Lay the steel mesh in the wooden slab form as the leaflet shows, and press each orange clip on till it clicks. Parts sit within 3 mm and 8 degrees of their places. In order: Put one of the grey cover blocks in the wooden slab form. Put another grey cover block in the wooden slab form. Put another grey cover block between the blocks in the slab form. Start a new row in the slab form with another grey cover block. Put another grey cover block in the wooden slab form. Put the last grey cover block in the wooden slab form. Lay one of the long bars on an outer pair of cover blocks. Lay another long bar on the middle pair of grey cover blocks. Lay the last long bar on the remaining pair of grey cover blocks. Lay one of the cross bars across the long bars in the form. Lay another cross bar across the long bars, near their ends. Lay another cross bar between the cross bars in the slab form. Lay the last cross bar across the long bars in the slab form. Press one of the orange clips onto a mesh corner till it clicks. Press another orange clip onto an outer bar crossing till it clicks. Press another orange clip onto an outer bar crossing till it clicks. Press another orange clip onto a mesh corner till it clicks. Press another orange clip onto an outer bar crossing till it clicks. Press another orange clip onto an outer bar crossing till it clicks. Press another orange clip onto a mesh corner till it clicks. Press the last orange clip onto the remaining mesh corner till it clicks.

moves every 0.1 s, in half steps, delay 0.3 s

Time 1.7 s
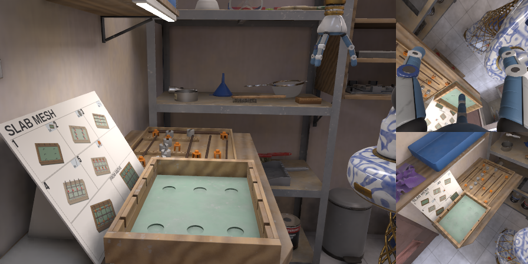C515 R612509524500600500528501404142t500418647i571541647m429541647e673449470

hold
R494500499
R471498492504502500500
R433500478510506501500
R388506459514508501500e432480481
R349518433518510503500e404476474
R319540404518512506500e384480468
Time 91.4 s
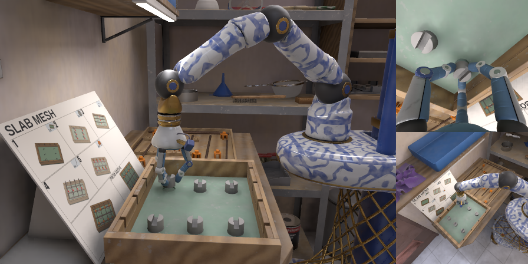C515 R481584446497600499401497486027t500479645i519511646m481511646e550483471

hold
R501502502
hold
hold
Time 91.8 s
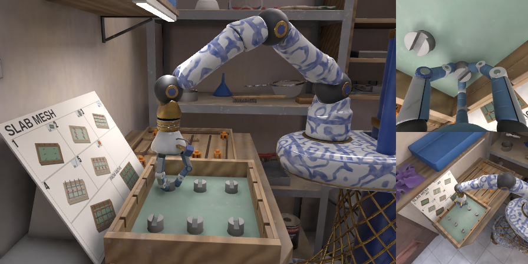C515 R481587447498600500401498486027t500479645i519511646m481511645e549485470

R500502500t500508497i489494495m511494495
R500504500t500499500i499500500m500499500
Ri501500500m499500500
Rt500498500i501501500m499501500
Rt500498500i501501500m499501500
R500498500t500498500i502501500m498501500
R500486500t500495500i505503500m495503500
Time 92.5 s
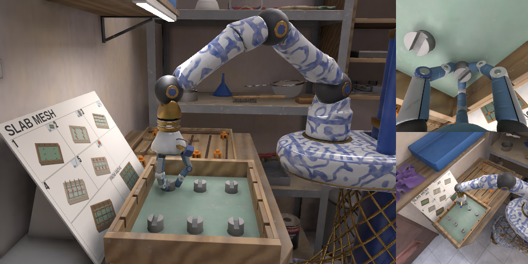C515 R481587447498600500401498486031t500477646i521512646m479512646e549485470

R500472500
R500452500t500496501
R500442500t500497501m499501501
R501446502
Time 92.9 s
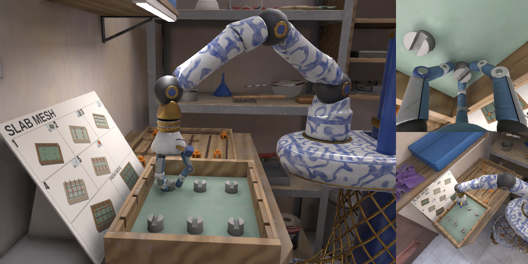C515 R481585447498600500401498486040t500472646i525514646m475514646e549484471

R501460502
R498476501
hold
R500500500
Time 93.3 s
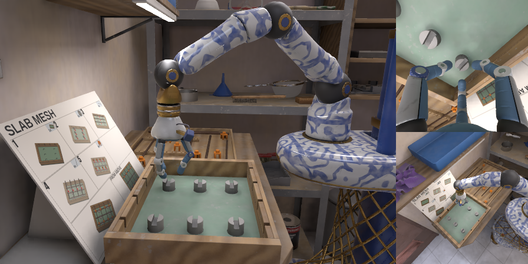C515 R481575447498600500401497486044t500470647i526515646m474515647e552479472

hold
hold
hold
Rt500497501i502502502m497501501
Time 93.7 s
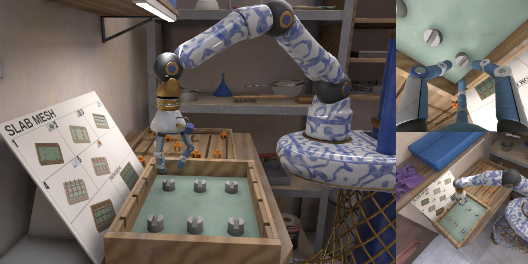C515 R481573447498600500401498486044t500470647i526515646m474515647e552479472

Rt500485504i513508504m487508503
Rt500469504i529517504m471517503
Rt500460501i538522500m461522500
Rt500465497i533519497m466519497
Rt500478496
Rt500487497i509505497
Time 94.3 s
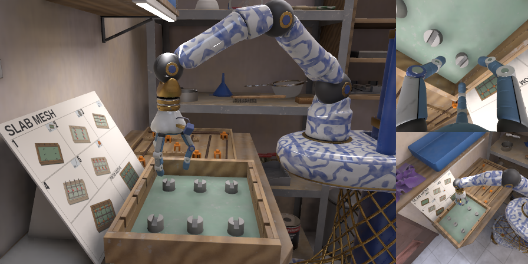C515 R481573447498600500401498486101t500441651i551529651m450529651e552479472

Rt500494498
hold
Rt500501499
R504496510t500507500i496497500m505498500
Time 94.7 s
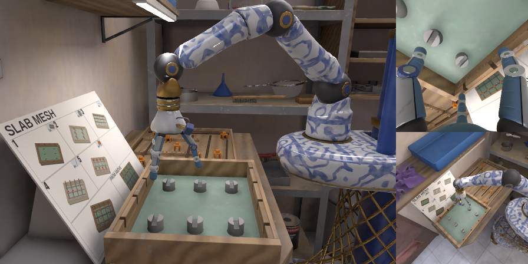C515 R481573447498600500401498486142t500417647i570541647m429541647e552479472

R508488525t500512500i491494499m510495499
R517484555501502502500t500512500i491494499m509495499
R529488590500504500500t500510500i491495499m508495499
R535492615502508499500t500507500i490495500m509494500
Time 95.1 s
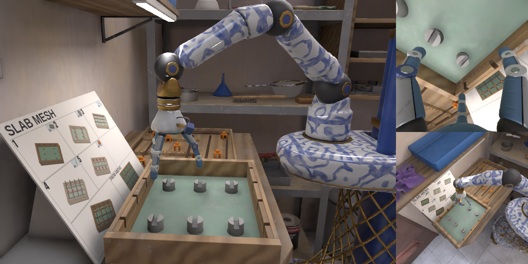C515 R481573449498600500401498486136t500424647i566538647m434538648e553477473

R539496629502510499500t500505500i489494500m510494500
R541498632502510499500t500505500i489494500m510494500
R544498633501510497500t500506500i489494500m510494500
R542498634501512497500t500507500i489494500m510494500
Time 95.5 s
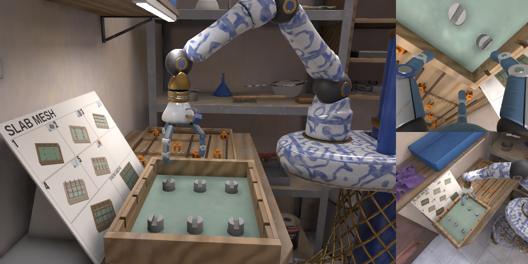C515 R488571471497600500400497491111t500435647i554531647m445531647e559467483

R542500634501512497500t500508500i489494499m510494500
R541500632502510499500t500508500i490494495m510494497
R541500632502510499500t500509500i490494491m511494493
R541504628503510498500t500509500i489493488m510494489e510492539
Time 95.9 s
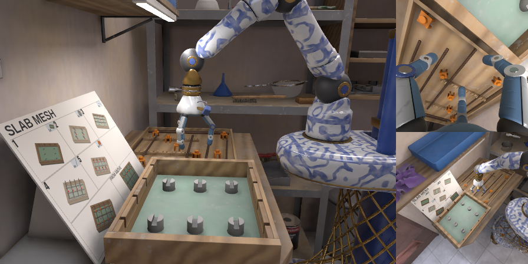C515 R497571498498600500400498499087t500443647i541524646m457525647e564460495

R539512624502510496500t500509499i490494491m511494489e501498537
R533528607502508499500t500511493i490494494m509495492
R527548587t500512489i491495498m509495496
R518556557t500512487i495497499m508495498
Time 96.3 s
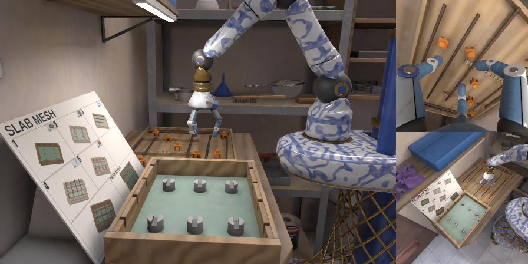C515 R506572525499600501400499506059t500454647i528516635m470517637e566458505

R509556530t500511492i495497500m505497500
R503540512t500509496i496498500m504498500
R501520502500502500500t500507499m503498500
Rt500505500
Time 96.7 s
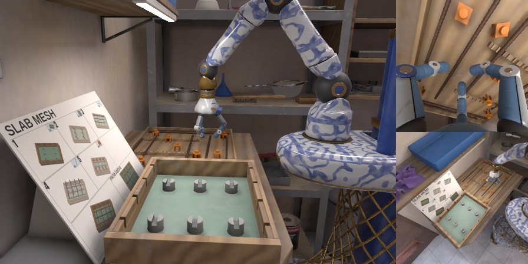C515 R510582538499600501400499507036t500469634i520511633m480511632e561461511

Rt500504500m502499500
Rt500502500
Rt500505497i494496496m506497496
Rt500501500i499500500m501500500
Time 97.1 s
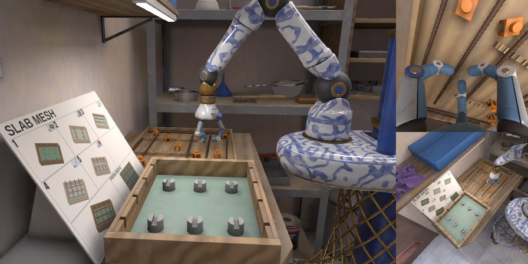C515 R510585538499600501400499508026t500477633i517510633m483510633e559463512

Rt500505498i494497497m506497497
Rt500501501i503502502m497502502
hold
Rm496502502
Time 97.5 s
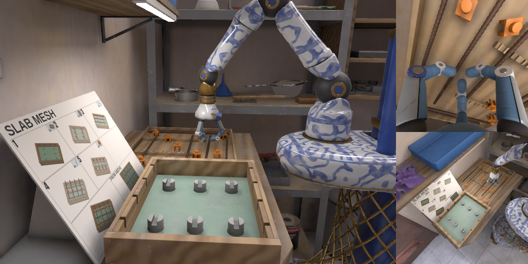C515 R510585538499600501400499508020t500479632i514508631m486508631e559462512

hold
R500506500
R501518502
R501526502
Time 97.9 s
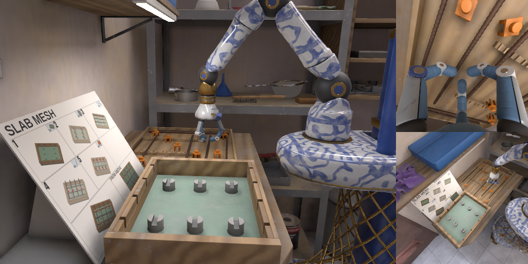C515 R510585538499600501400499508023t500481632i517510633m483510632e559462512

R500530500
R499528498
R500528500
R501522502
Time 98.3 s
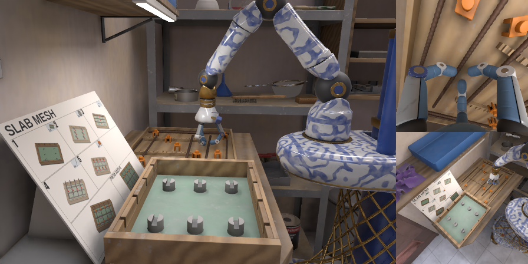C515 R510590538499600501400499508023t500480632i517510633m483510633e556465513

hold
hold
hold
Rt500503500i498498500m502499500
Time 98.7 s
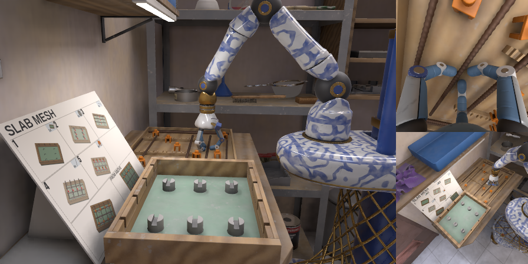C515 R510594539499600501400499508023t500480632i517510633m483510633e554467514

Rt500505500i496497500m504498500
Rt500505500
Rt500502500i495498500m504497500
Rt500498500i495498500m504497500
Ri495497500m504497500
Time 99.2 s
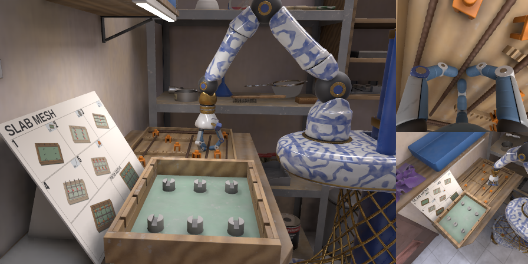C515 R510594539499600501400499508016t500484632i514508633m486508633e554467514

Ri495497500m505497500
Ri495497500m505497500
Ri495497500m505497500
Ri496497499m505497499
